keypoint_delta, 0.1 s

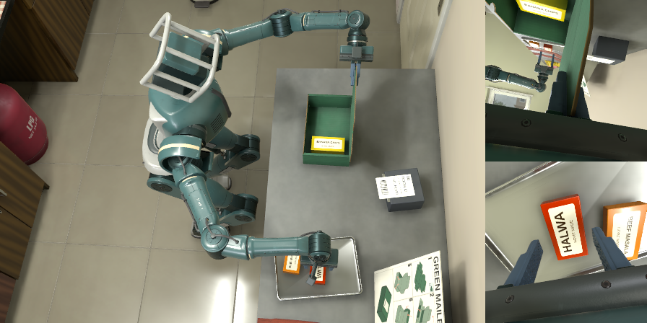R 33 1713 466, -2 100 -1, -99 -1 11, 67. L 191 1587 1063, -11 47 -87, 99 1 -13, 2. Base. Camera 2591, -11 89 44, 99 12 0

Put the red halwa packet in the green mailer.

R499526498496499500505500500 L500500500496500500505500498 B500500500
